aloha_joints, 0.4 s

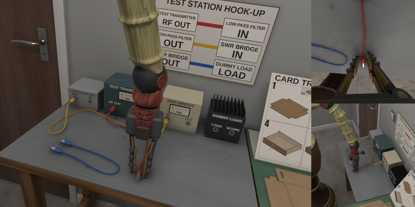R joints 23 29 37 94 -2 21 143, 495 -205 21, -3 -1 -100, 27 -96 0, 25. Torso joints 315. Camera 21 -377 495, 85 27 -46, 35 -93 11
[0.410, 0.503, 0.648, 1.643, -0.042, 0.365, 2.501, 0.19, 0.315]

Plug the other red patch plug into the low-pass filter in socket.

[0.410, 0.504, 0.647, 1.642, -0.040, 0.368, 2.500, 0.00, 0.315]
